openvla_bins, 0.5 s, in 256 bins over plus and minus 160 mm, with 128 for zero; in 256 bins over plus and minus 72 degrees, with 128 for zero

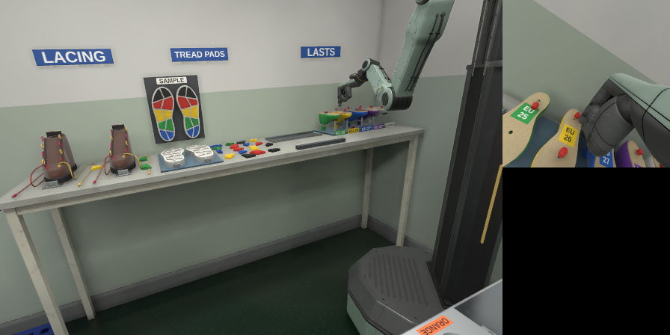R 545 -385 1514, -11 88 45, -36 -46 81, 0, tips 27 53 97, 23 57 149, 8 52 90, -13 49 80. Base. Camera 1111, -7 -95 -31

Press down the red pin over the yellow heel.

116 120 142 133 126 129 0 128 128 128 128 128 128 128 128 128 128 128 128 128 128 128
